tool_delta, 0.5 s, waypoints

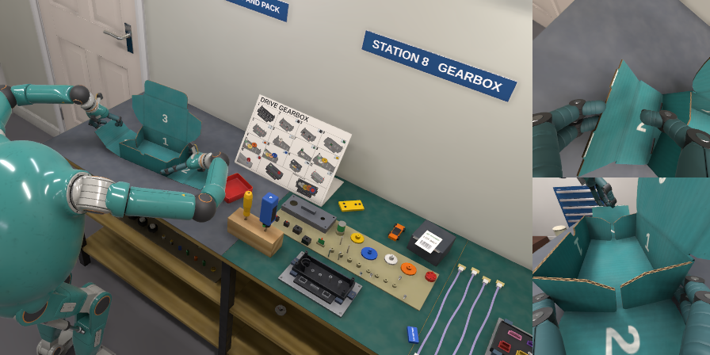R -256 1243 1544, -77 42 48, 53 -1 85, 126, tips 0 -89 136, 12 80 142, -12 79 143. L -550 1201 1692, 30 86 41, 95 -25 -17, 43, tips 0 32 130, 12 -26 129, -12 -31 131. Base. Camera 1273, 6 64 76, 100 -9 0

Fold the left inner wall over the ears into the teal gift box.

R499499502501500500500t500514508i500482507m500490504 L497579464510498529499t500500500i500498501m500502499 B500500500
